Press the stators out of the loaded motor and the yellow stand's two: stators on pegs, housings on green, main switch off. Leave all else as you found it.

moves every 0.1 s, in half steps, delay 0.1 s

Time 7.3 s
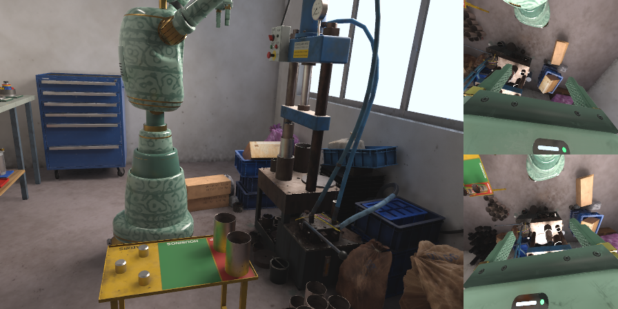C516 R487454682500600499463501593110e494418614 L455436748500600499462500593110e411415796

hold
R512510502504502501500 L509506495494500501500
R533528506513506504500 L524516487484502502500e517516506
R560548508521510507500 L543530476474504503500e532528510
R578562512527514508500 L558538468468504504460e550546514
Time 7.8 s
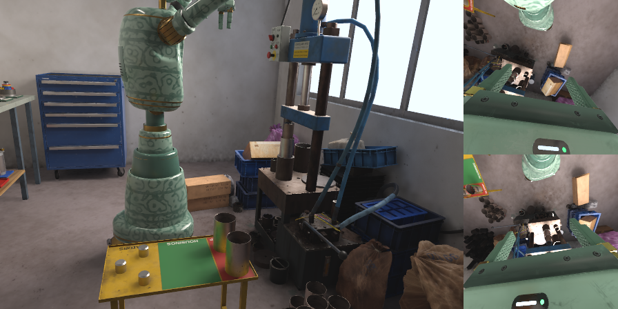C516 R493459683497600507466492594110e498424610 L459440745499599490463509593110e415418797

R584574511531516508500 L564540463462504505460e557558517
R582580509531518508500 L562538464460504505460
R577582504529520508500 L558534464460502503470
R571586501529522508500 L553532461460500503500
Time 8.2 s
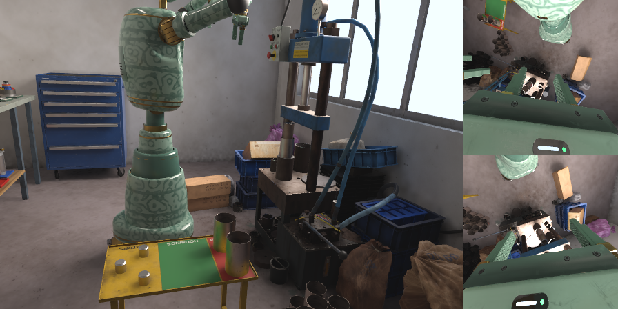C516 R510476686492595529480470593110e504442601 L473448738494593463465533588040e426430800

R566590499529524508500 L553528459460498503500
R562592496529526508500 L551522457460496501500
R556590493529526508500 L549518457462494501500
R545588492529526506500 L545516460462492503500
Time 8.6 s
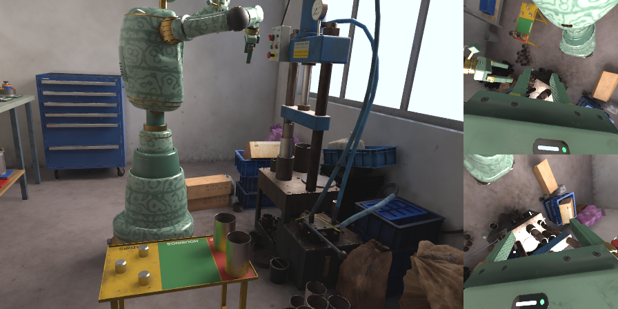C516 R522492686492588547496452588110e504455594 L482453730494581441463553576040e432440801

R537584491527528507500 L545512460460490503500
R531576492527528508500 L543508462462488503500
R526568495529526508500 L544504464462488503500
R520560495529526508500 L542500464462488503500
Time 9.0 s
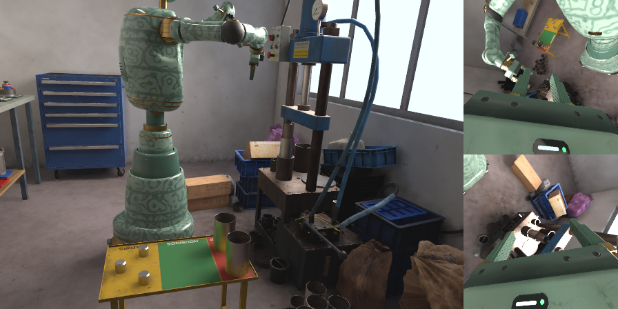C516 R530509684498576565516436575110e499468585 L492455722497561421457570556040e438452800

R516550498529526508500 L542496466462486503500
R512540500530526510500 L540494470462484505500
R510532503530524510500e482524482 L541492474464484505500
R509522507528524510500 L539490477464484505500
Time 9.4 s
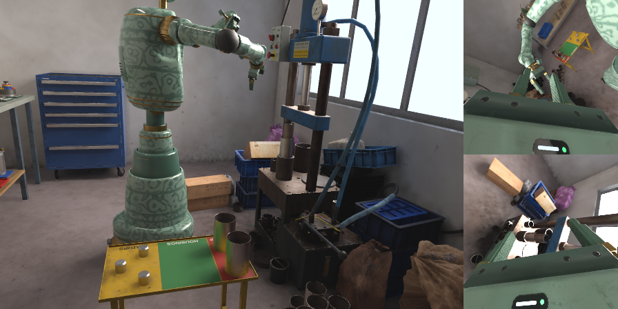C516 R533520685507559580536423553110e493478579 L503454715505535407449581528040e442467798

R511516507530526510500 L540488479465484507500
R509508509530526510500 L540486483465482507500
R509504509530524510500 L541484487465482507500
R511500509528524510500 L539482491465482507500
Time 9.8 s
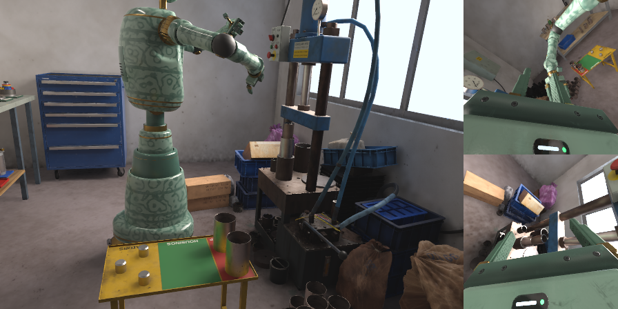C516 R535522686518544588549418532110e491482577 L510452712515514402444583504040e444475796

R515498508528524510500 L540482495467482508500e502538488
R515494508528524512500 L538482497467480510500
R517492506528526512500 L536482501467480510500
R519488504528526512500 L537482503467480510500
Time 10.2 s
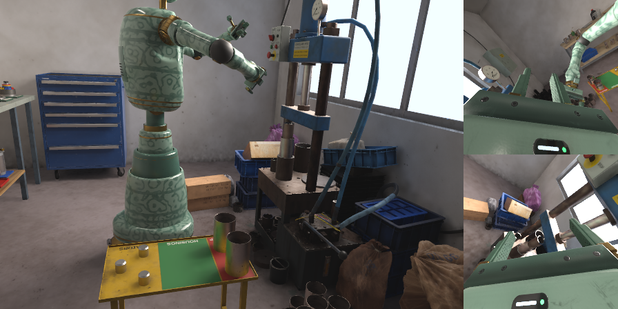C516 R538522688530529591559420506110e489487577 L519448711527492404440576476040e445483793

R518490502528526512500 L537482507467480510500
R520492499528526514500 L536484511467480510500
R522492499526526515500 L536484515467480510500
R522492497526526515500e491528507 L535484518467480512500
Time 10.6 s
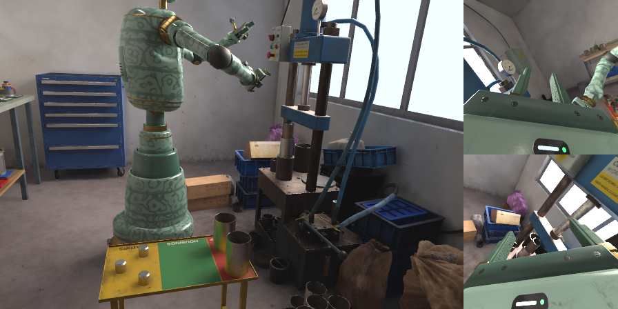C516 R543520688545515588566428478110e487493577 L527445713542473413440563451040e445491789

R521494493524526517500 L533486520467480512500
R521498491524526517500 L531488522470480514500
R521498489524526517500 L532490526470480514500
R521502489523526519500 L530490528470480514500
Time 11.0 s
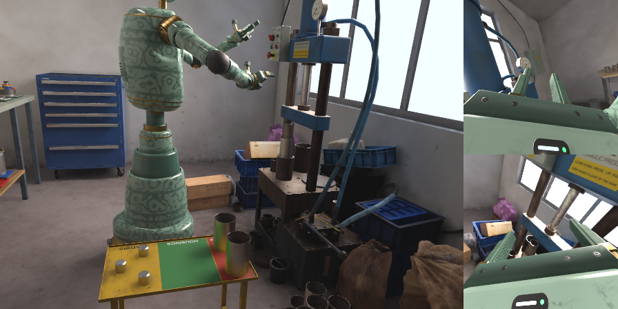C516 R548519687560506580568442454110e486498579 L534442717556459428443544431040e445497786

R521506489523526519500 L526494531468480514500
R519510487521526521500 L524496531468482514500
R515514488521526521500 L523498533470482516500
R514516486521524521500 L523498535470480518500
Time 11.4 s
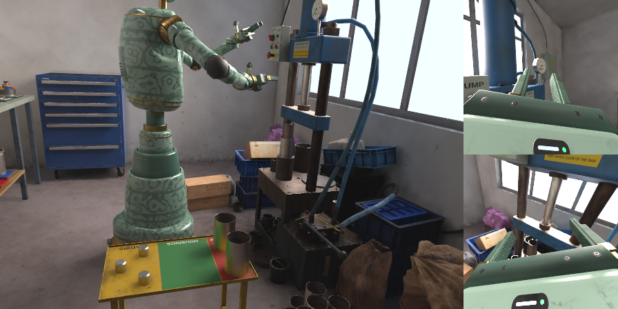C516 R553521684574505567564464432110e485504582 L541441725571451449451517414040e444500784

R512518484519524524500 L519500538470480518500
R512520482520524526500 L517504538470480518500
R510522483519524524500 L513506539470482518500
R508526483517524524500 L511508541470482518500
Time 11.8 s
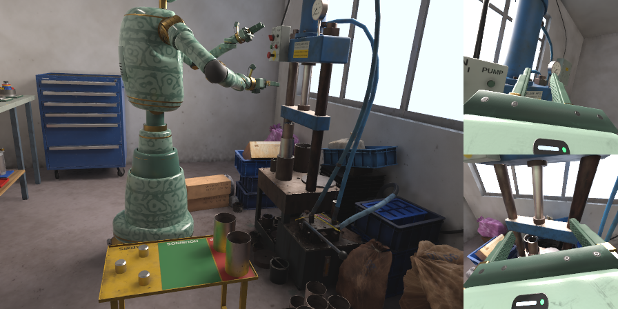C516 R555526681583511554555485418110e483508585 L545442733583453471463492408040e444499786

R506522485515522522500 L507510539472482518500
R505518489513518519500 L503512540472482520500
R503510494508510511500 L499512540470482520500e501512490
R501504496503504504500 L497514541470482520500e502516486
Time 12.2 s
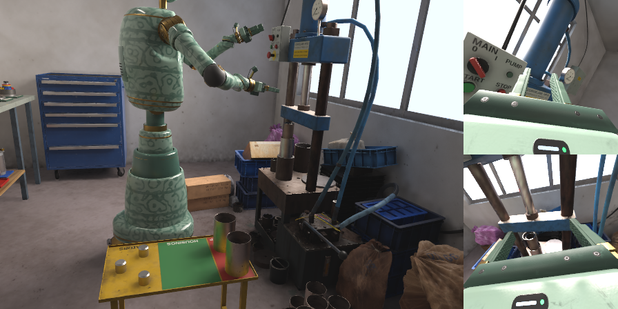C516 R557529679588518545546499411110e482511587 L546445741592461491477468408040e444500785

L493516539471482522500
L489516540473482522500
L483516541473484522500
L477518541473484522500
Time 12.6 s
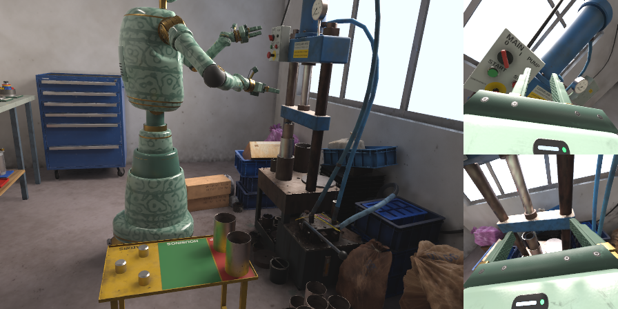C516 R557530678588518545545500411110e482512587 L543448749597476509495447415040e444503783

L471520540473484522500
L467520539473484524500
L470518532475486522500
L475514525480488517500
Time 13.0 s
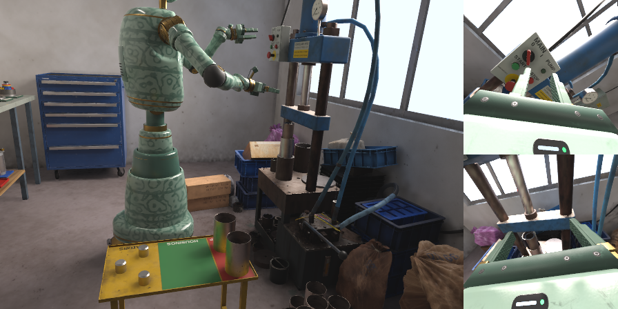C516 R557530678588518545545500411110e482512587 L538452756598492521511434426040e443505781

L484508516489492510500
L493504507
L498500502498498500500
hold
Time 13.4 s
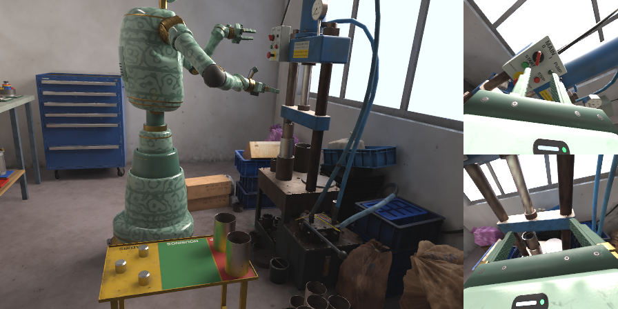C516 R557530678588518545545500411110e482512587 L535454759597500525518430431040e444507778

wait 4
L498498500
hold
hold
R497500504 L502498502
R489510522500496500500 L521500507
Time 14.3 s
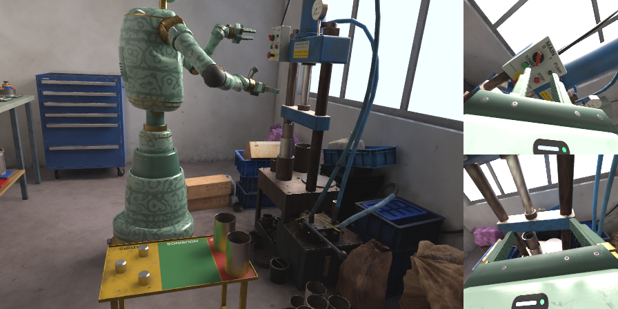C516 R557530678588518545545499411110e482512587 L535454759597500526518429432040e444507778

R481524543500490502500 L544502512
R472538566500484502500 L569506519
R466544581500480500500 L584506523500502500500
R461548590498476500500 L586506525
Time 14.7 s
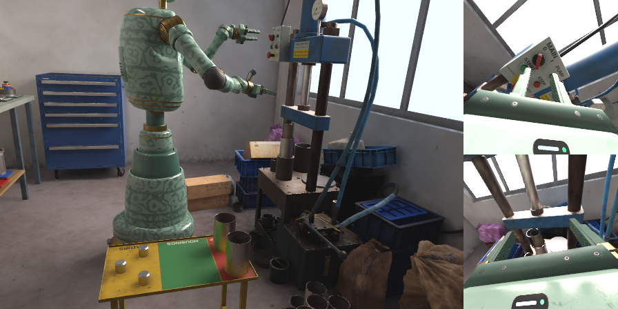C516 R553534687585518550551500414110e483515592 L544455762597500526518429432040e446504778

R460550592498476502500 L580504522
R460550592498476502500 L563502516
R459550590498476502500 L544500510
R457548590498476502500 L523500503
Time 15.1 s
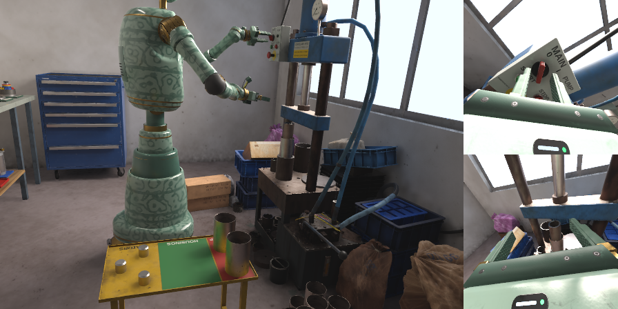C516 R545545706575519563565500424110e483521603 L560456767597500525518429432040e451496777

R457548588500478502500 L508498501500500500460
R459548588500478502500 L500498500
R457550588498476502500
R459550588498476502500
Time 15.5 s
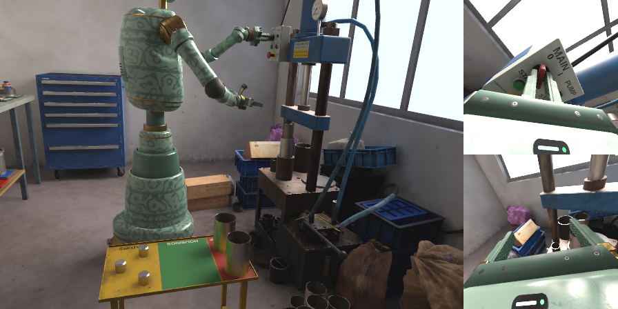C516 R536556727562520576578500437110e482527620 L564456768597500526518429432009e453494776

R460548582498478502500 L498498498508500501500
R466540565498482502500 L497498496544502510500
R476528546498488502500 L497498496584502521500
R487514524 L497498496604500527500
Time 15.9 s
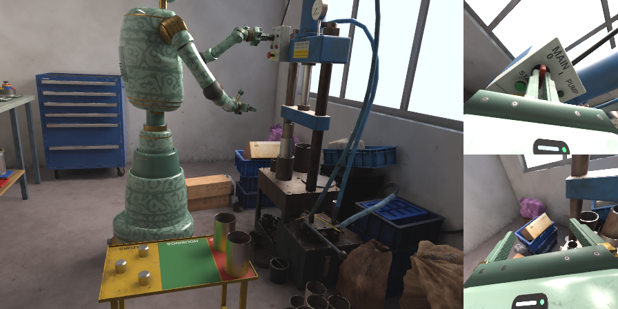C516 R528565743550521584586500449110e478530633 L564456768597500525521446419010e452490781

R495504507500498500500 L497498496607500528500
L497498496607500528500
L499498494607500528500
L499500494607500528500
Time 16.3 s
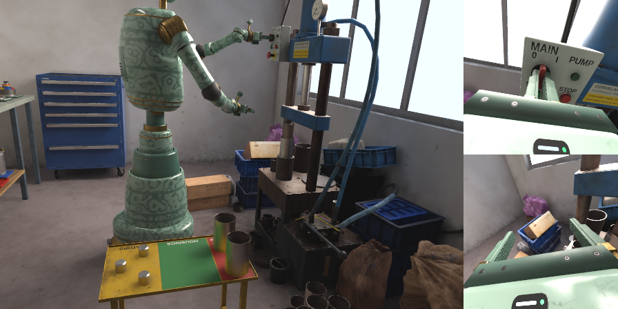C516 R527567745548522585587500450110e478531634 L564456768597500525525523406010e450478788

L497500496600500527500
L497500496563500518500
hold
hold
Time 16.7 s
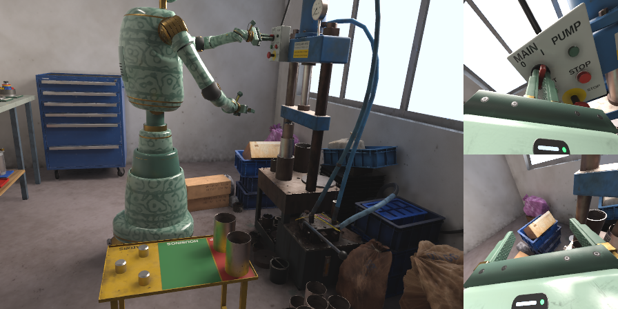C516 R527567745548522585587500450110e478531634 L564456768597500525518572433010e449470791

L497500496504500501516
hold
L496498497
L481496494
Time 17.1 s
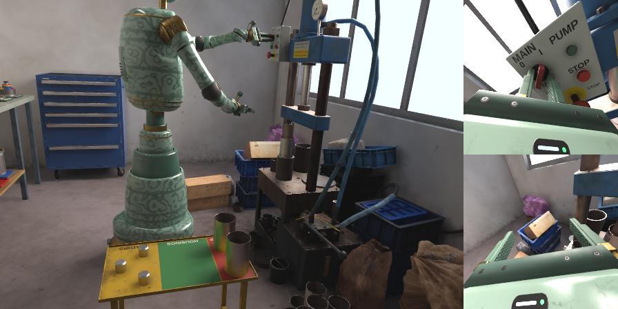C516 R527567745549522585587500450110e478531634 L563456767597500525517573434026e449470791

L465502493
L467522492
L481544496500500500474
L498558500
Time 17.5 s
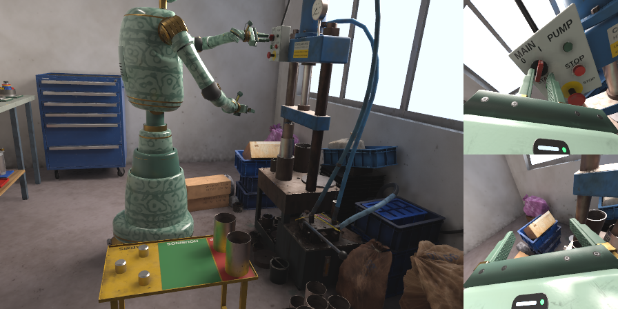C516 R527567745548522585587500450110e478531634 L558457766597500525517573434026e447472793

L506556503
L515538506
L521516507
L525504505
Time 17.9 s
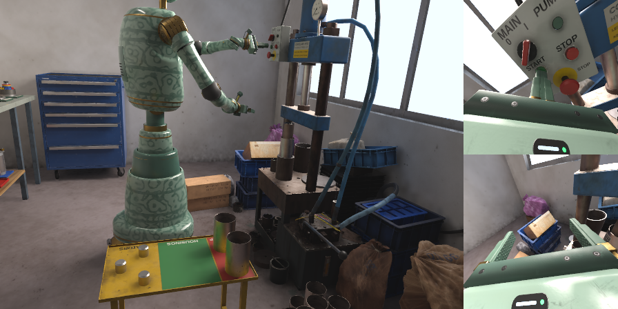C516 R527567745548522585587500450110e478531634 L559468767597500525517573434000e446477793

L523500503
L517500504
L508498503
L506498501
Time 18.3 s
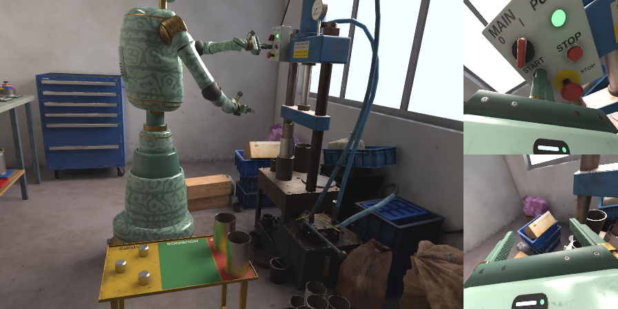C516 R527567745549522585587500450110e478531634 L564469768597500525517573434000e448477791

hold
hold
L502498502
hold
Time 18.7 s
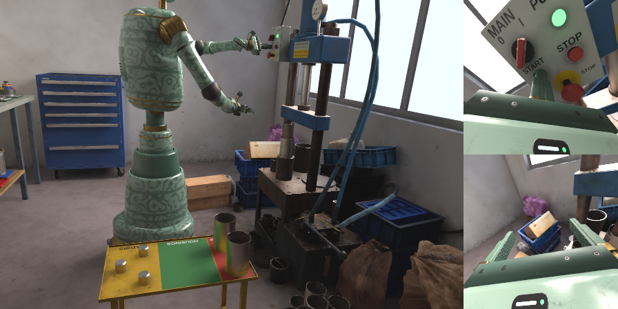C516 R527567745548522585587500450110e478531634 L564469768597500525517573434000e449477790

hold
L477502495
L450508488498500500500
L430530487492504503500
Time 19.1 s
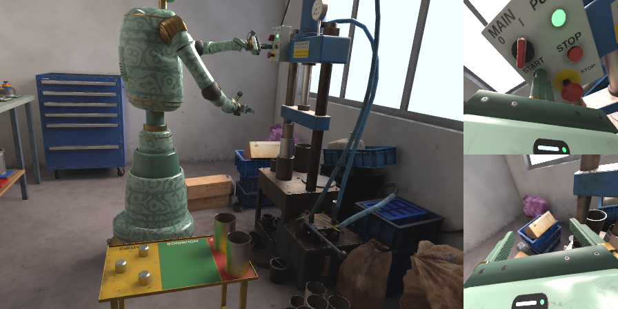C516 R527567745548522585587500450110e478531634 L563469768597500525517573434000e448477791

L422550490487508506500
L431576497479512509500
L448594503471514512540
L458604505467516512540
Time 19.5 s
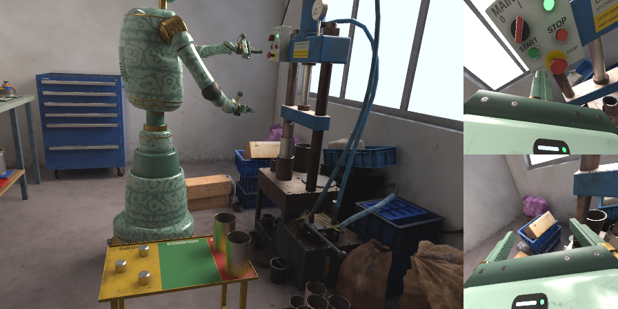C516 R527567745548522585587500450110e478531634 L548479766598506520511567427000e438484799

L461604507468516514540
L459602507470516514540
L458602505470516514540
L458602505470516514538
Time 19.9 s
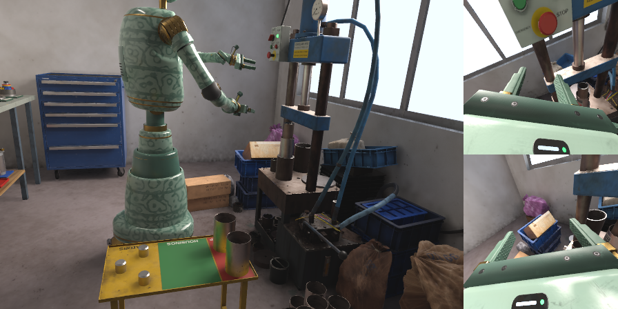C516 R527567745548522585587500450110e478531634 L540501767598518506496549413072e426491805

L458600505469516512500
L458600505467518512500
L458600505468518514500
L458598505470516514500
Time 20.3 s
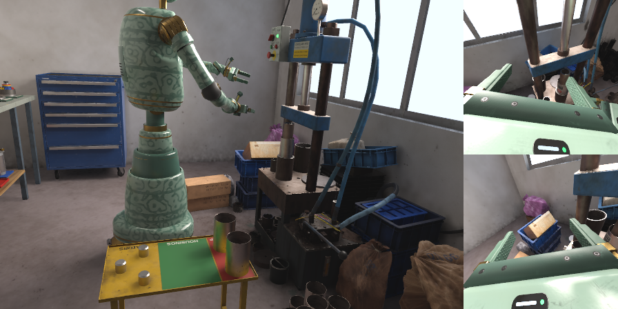C516 R527567745548522585587500450110e478531634 L531525768595527487480524405110e413498808

L460596505472516514500
L466580502475514511500
L476556503481510507500
L486528500490504503500
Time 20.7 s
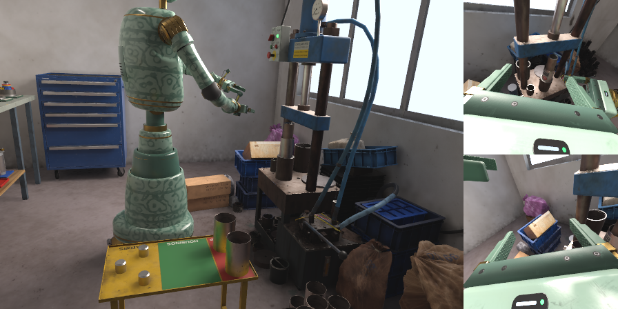C516 R527567745548522585587500450110e478531634 L524542769591531473470505405110e408503807

L494510499
hold
hold
hold
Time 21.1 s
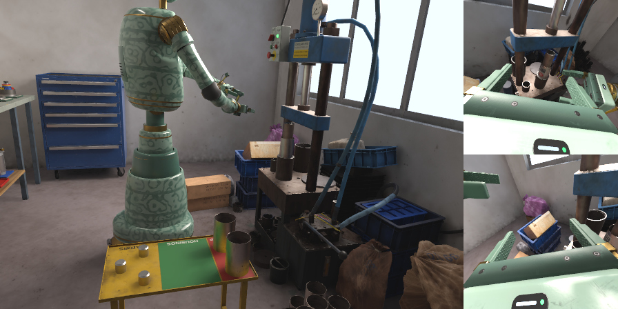C516 R527567745548522585587500450110e478531634 L522546770590531470468500405110e406505806

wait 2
L500498500 B502497500
B506492499
B511485499
B515479499
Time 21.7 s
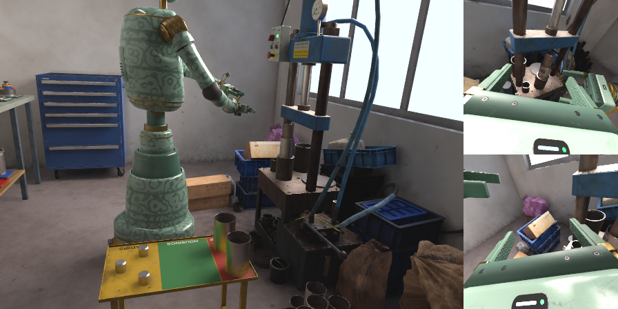C516 R530566743549522585587500450110e481531632 L525546768590531469468500405110e410505804

B518474499
B521470498
B524465498
B527462498
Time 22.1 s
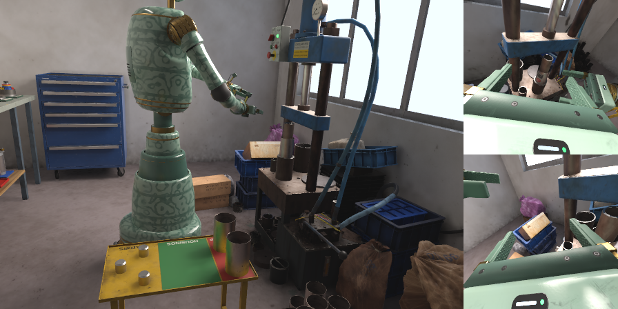C516 R541566735549522584586500450110e489531626 L536546760590531469467500405110e419505798

B528461498
B528460497
B529459497
B528461498
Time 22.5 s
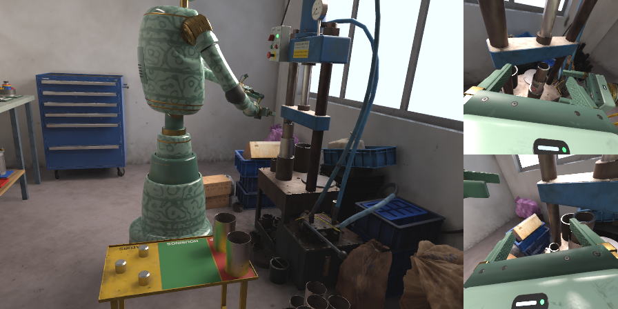C516 R559567723550522584586500449110e506531614 L554546748590531469467500406110e437505787

B526463498
B524465498
B522469498
B519474498
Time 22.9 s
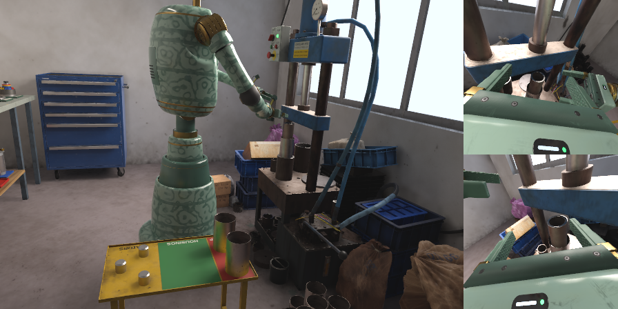C516 R575567712550522584586500449110e522531603 L570546737589531468466500406110e454505777

B515479499
B511484499
B507490500
hold
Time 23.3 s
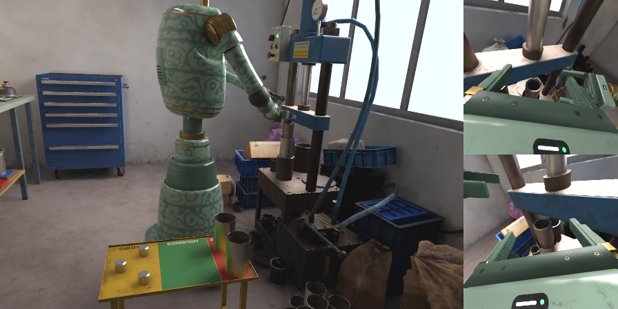C516 R584567705550522584586500448110e531531596 L579546731589531468466500406110e464505770

hold
hold
hold
hold
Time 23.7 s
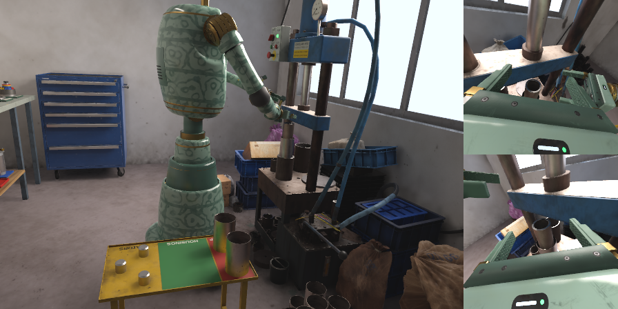C516 R584567706550522584586500448110e532531596 L579546731589531468466500406110e465505770

hold
hold
hold
R500502500 L500502500
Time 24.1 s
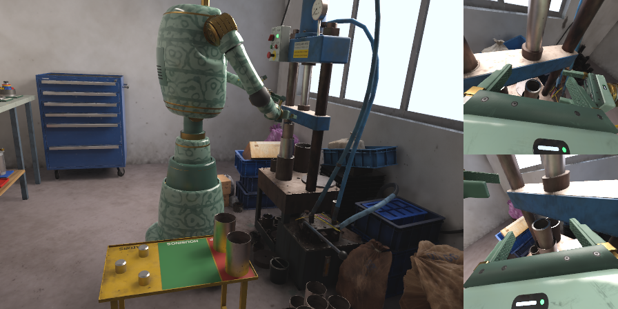C516 R584567705550522584586500448110e532531596 L579546731589531468466500406110e465505770

R500508500e500510500 L500508500e500508502
R498516500e502518498 L500516500e503516504
R500524498e506526497 L500524500e503522504
R502530500e506532497 L500530500e503528506
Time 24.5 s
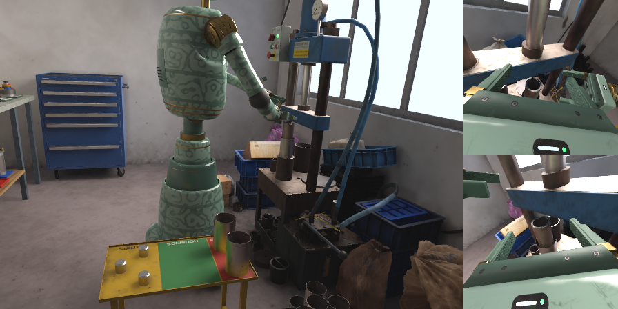C516 R584569705550522584586500448110e532533596 L579549731589531468466500406110e465507770

R500538500e506540497 L498538498e501538506
R498544500e504546497 L498542498e501544506
R500550500e500550500 L500548500e503548504
R500554498e498552500 L500554500e502552502
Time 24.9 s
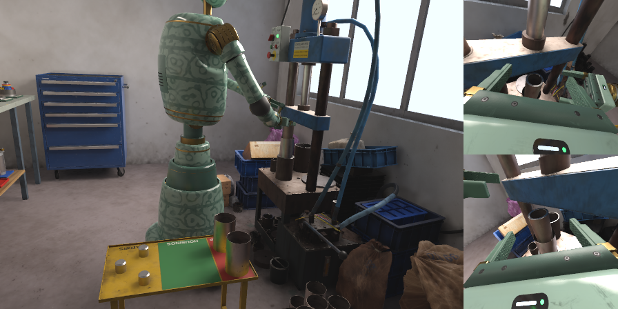C516 R584578705550522584586500448110e533541596 L579557731589531468466500406110e465514771

R500548500e500550500 L500550500e503550504
R498544500e506548497 L500544500e503544506
R500542500e509546495 L500540500e503542508
R500540500e511546494 L500540498e503542508
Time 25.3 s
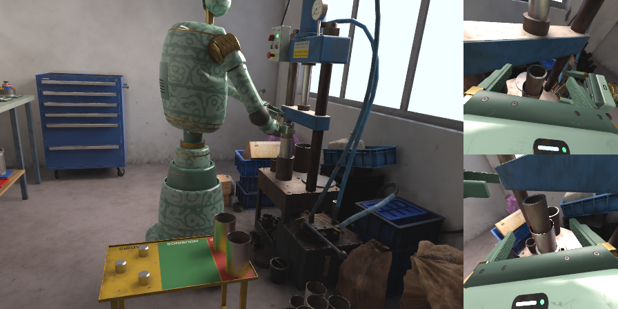C516 R584589705550522584586500448110e533551596 L579568731589531468466500406110e466524771

R500542500e509546495 L500542498e503544508
R500544500500500502500e507546495 L498544500e501544508
R498540500e509546495 L498542500500500502500e501544508
R500542498e509546495 L498542500e503544508
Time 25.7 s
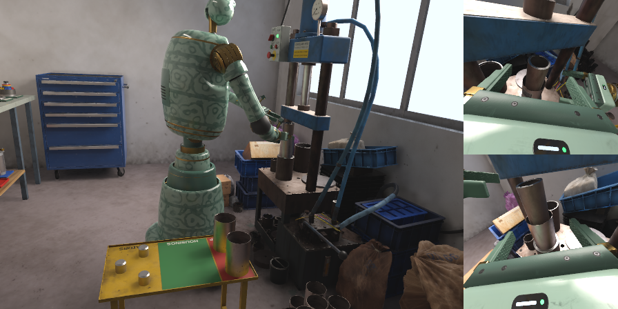C516 R584598705550522584586501448110e535561595 L579577731589532468466500406110e467533773

R500542498e509546495 L500542498e503544508
R500544500e506548497 L500542500e503544506
R498542500e508548497 L500542500e503544508
R498540500e510548497 L500542500e503542510
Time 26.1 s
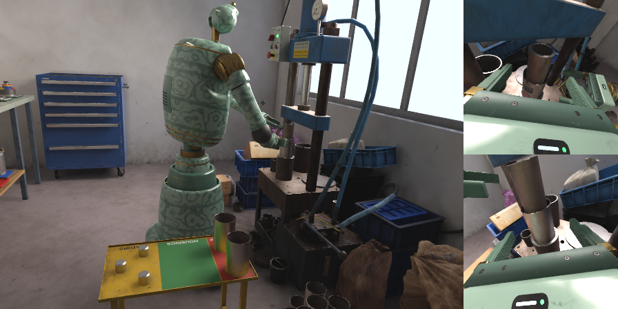C516 R584608705550522584586501448110e537573594 L579588731589532468466500406110e467545775

R500540500e511546494 L500540500e505542509
R500542500e508548497 L500542498e503544508
R500542500e508548497 L500540500e503544508
R500540500e509548495 L500540498e503542510
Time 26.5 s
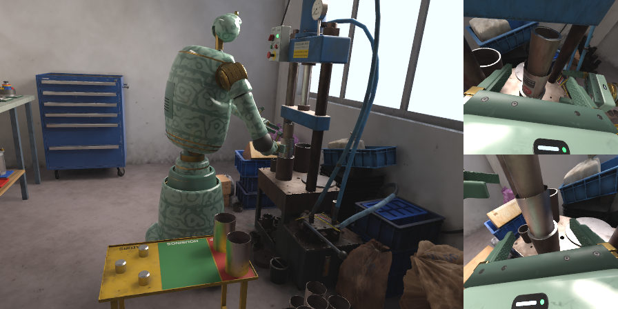C516 R584617705550522584586501448110e539583593 L579597731589532468466500406110e468554777

R500542500e510548497 L500542500e503544510
R500546498e508550497 L500546500498500500500e503546508
R498542500e508548497 L498542500e503544508
R500540500e508548497 L500540498e503544508
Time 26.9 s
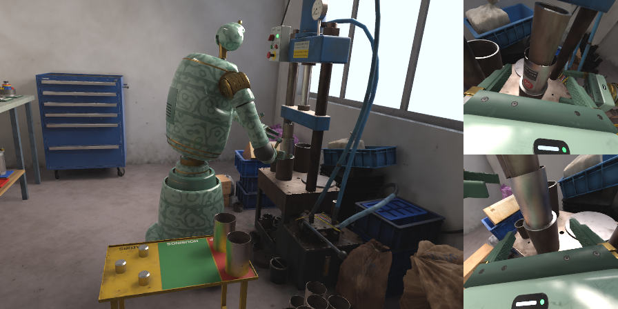C516 R584626705550522584586501448110e541591592 L579605731589532468466499406110e469561778

R500540500e508548497 L500540498e503544508
R500542500e508548497 L500542500e503544508
R500540500e508548497 L498540500e503542508
R498540500e508548497 L498538500e505542509
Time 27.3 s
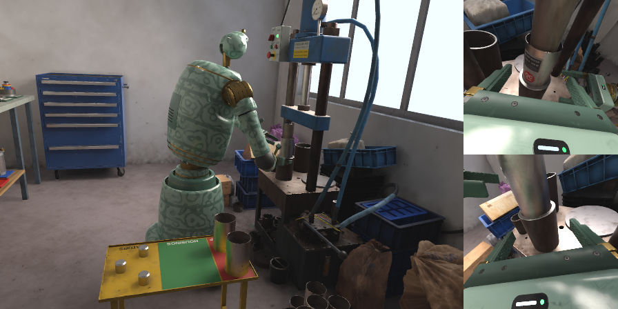C516 R584635705550522584586501449110e543604591 L579615731589533468466499406110e470572780

R500540498e508548497 L500540500e505542509
R500540500e506548497 L502540500e505544507
R500538500e506548497 L500538498e503542508
R498540500e506548497 L498540498500500498500e503544508
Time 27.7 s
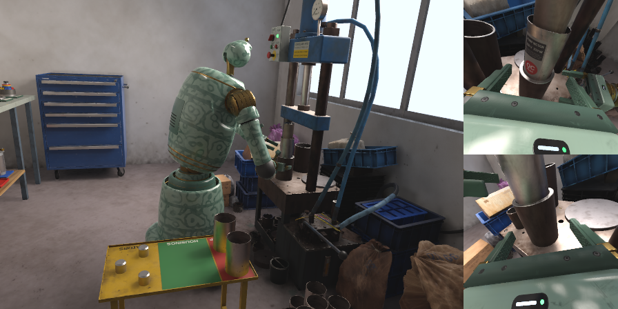C516 R584643705550522584586501449110e544611591 L579622731589532468466499406110e471579782

R500540500e506548497 L500538500e503542508
R500538500500500498500e506548497 L500538500e503542508
R500534498e508546497 L500532500e505538509
R500528498e509544495 L500526500e506534511
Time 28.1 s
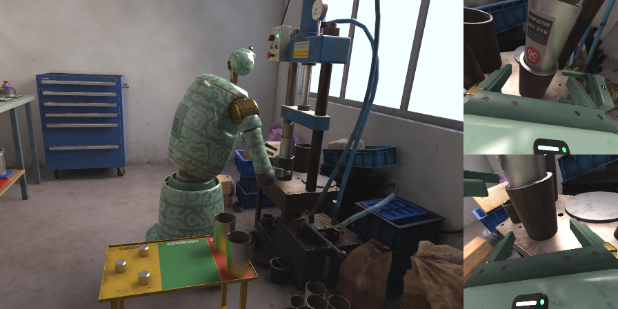C516 R584651705550522584586501449110e546621590 L579631731589532468466499406110e472588783

R500520500e508536497 L500520498e505526509
R502510502e504522499 L500512500502500498500e503516506
Re498508500 Le500508500
hold
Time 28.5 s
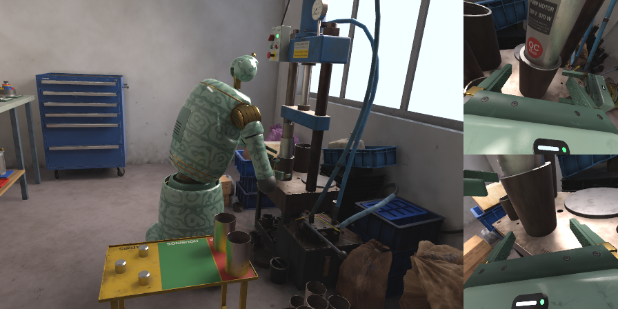C516 R584655705550522584586500449110e547629589 L579634731589531468466501406110e472593786

hold
hold
hold
R506502517 L513506494
R517506536 L529512488
